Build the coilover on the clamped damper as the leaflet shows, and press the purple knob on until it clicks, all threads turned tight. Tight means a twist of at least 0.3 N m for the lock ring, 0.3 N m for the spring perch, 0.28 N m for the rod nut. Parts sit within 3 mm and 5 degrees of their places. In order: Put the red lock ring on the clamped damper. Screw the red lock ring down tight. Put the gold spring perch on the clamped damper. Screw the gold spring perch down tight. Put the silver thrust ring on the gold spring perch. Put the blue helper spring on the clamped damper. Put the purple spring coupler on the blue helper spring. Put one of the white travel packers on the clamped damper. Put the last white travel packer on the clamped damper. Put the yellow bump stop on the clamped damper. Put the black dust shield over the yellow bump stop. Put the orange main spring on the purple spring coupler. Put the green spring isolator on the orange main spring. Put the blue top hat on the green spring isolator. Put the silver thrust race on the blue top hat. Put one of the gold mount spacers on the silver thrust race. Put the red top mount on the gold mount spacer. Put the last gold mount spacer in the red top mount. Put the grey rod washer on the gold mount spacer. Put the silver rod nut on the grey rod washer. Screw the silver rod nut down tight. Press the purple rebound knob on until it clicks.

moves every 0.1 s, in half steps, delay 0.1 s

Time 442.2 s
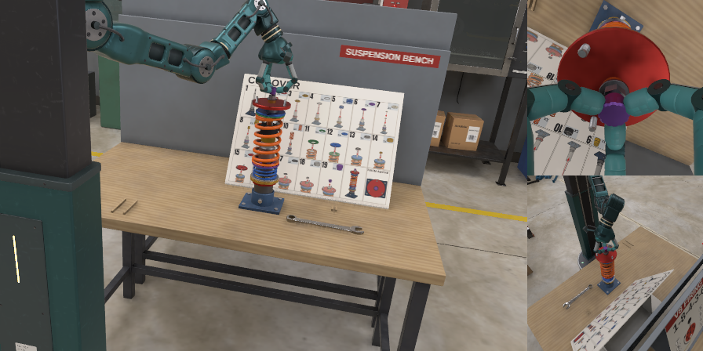C523 R517590612500600499402500518018t500482634i515508634m486508634e464566571

Rt500519486i476486477m524486476
hold
Rt500515490i481489484m520489483
Rt500505497i492496495m508496495
Rt500499500i500500501m501500500
Rt500499500m499500500
Rt500498499i501500499m499500499
Rt500498499i501501498m499500498
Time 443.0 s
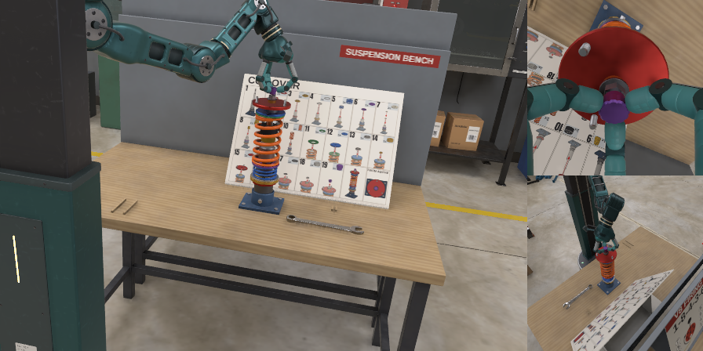C523 R517589612500600500402500518022t500480636i516509637m485509637e465566571

Rt500495499i504502498m495503498
R500502500t500492500i509505499m490506499
Rt500494501i508505501m490506500
Rt500496501m494503501
hold
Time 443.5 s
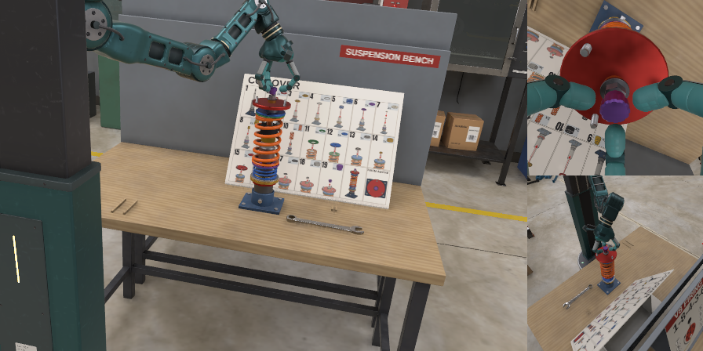C523 R518589612500600500402500518038t500472635i523513635m476514635e465565571

hold
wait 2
R500490498
R498480496t500497501i502501501m498501501
R496472482t500494506i507504508m493504508
R493474465t500488513i509505513m491505513
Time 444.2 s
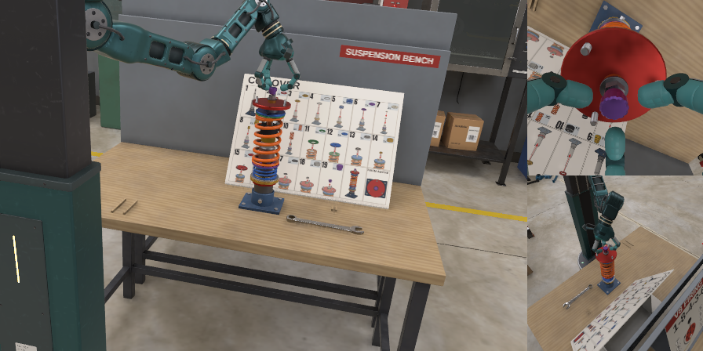C523 R517587611500600500402500518043t500470636i526515636m474515636e465564571

R491480449t500490513i510506513m490506513
R489488443
R491494449t500498503
R493498465
R496500482
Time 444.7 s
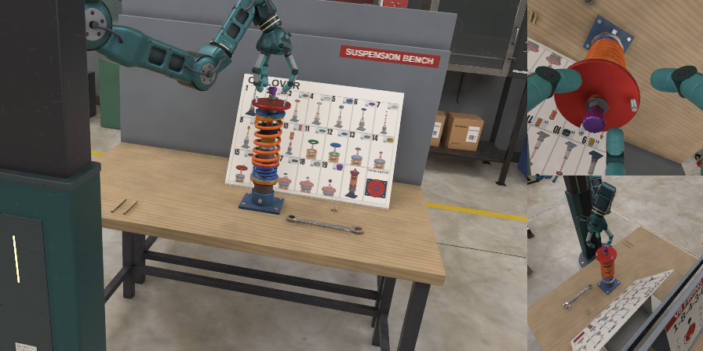C523 R515582599500600500402500518069t500458651i538522651m462522651e466571567

Rt500498500
Rt500499500
hold
R502500498t500497502i502501502m498501502
R507500491t500495502i504502502m496502502
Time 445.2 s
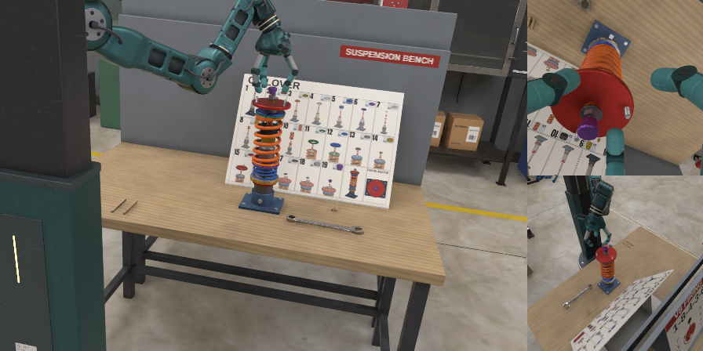C523 R515582597500600500402500518071t500457651i538522651m462522651e467572566

R514500477t500495501
R524500458m498501500
R533500443
R542500432
R545500426
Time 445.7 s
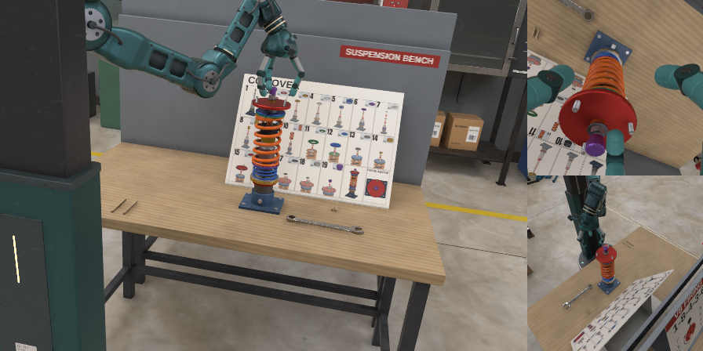C523 R519582589500600500402500518080t500451652i541524653m458524653e470574562

R543500428
R538500435
R528500452
R519500470
hold
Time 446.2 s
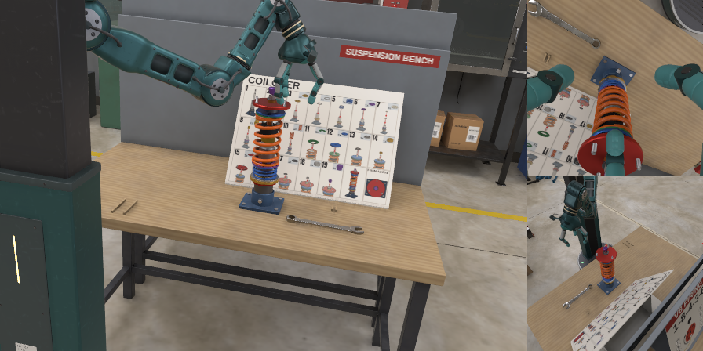C523 R530582572500600500402500518080t500451652i541524653m458524652e478575551

R502500496
hold
hold
hold
hold
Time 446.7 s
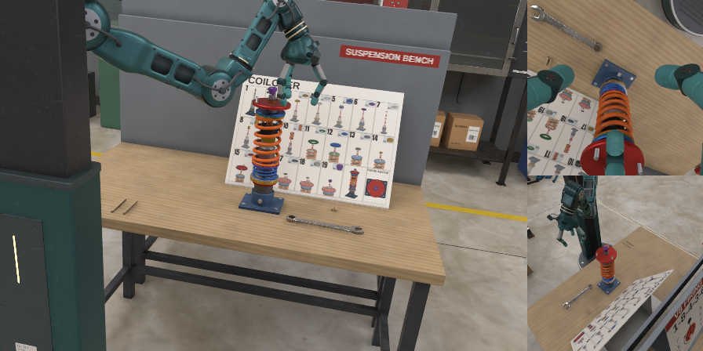C523 R531582570500600500402500518080t500451652i541524653m458524652e479575550

hold
hold
hold
hold
hold
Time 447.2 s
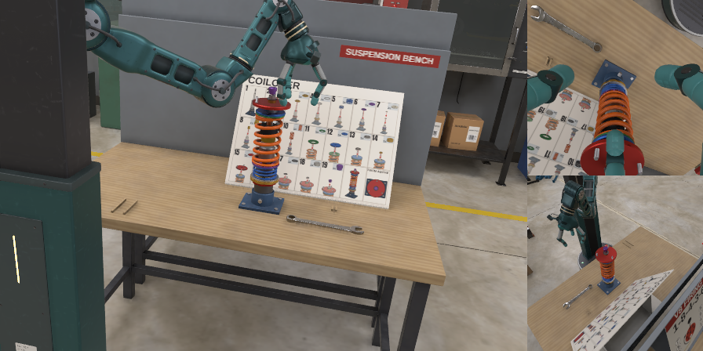C523 R531582570500600500402500518080t500451652i541524653m458524652e479575550

done
